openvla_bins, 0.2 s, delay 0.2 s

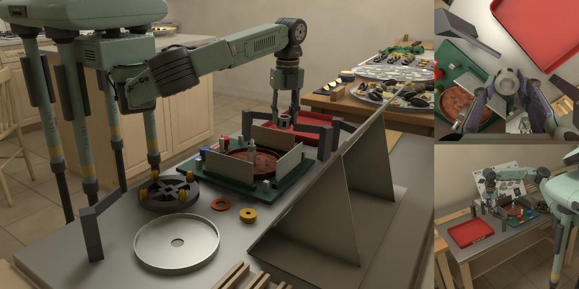R 199 -80 1027, 1 92 40, 99 -7 13, 39. Base. Camera 445, -2 -92 -40

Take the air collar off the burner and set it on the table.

128 143 135 128 128 128 66 128 128 128
